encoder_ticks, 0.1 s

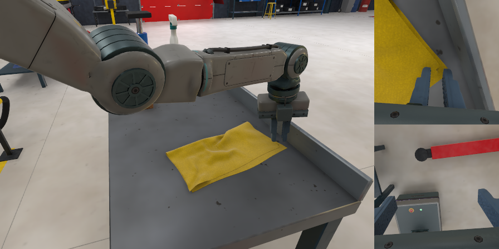R joints 48 0 68 0 -115 0, 725 -239 1084, 0 0 -100, 0 -100 0, 110. L joints 46 18 39 15 -78 49, 747 464 915, 15 0 -99, 88 -45 13, 16. Torso joints 920. Camera 369 53 1260, 24 82 -52, 96 -29 -1
2590,2048,2821,2047,734,2048,110,2575,2258,2487,2215,1159,2601,16,920

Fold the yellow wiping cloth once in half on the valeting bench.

2590,2048,2822,2047,734,2048,110,2582,2263,2569,2216,1075,2618,35,920
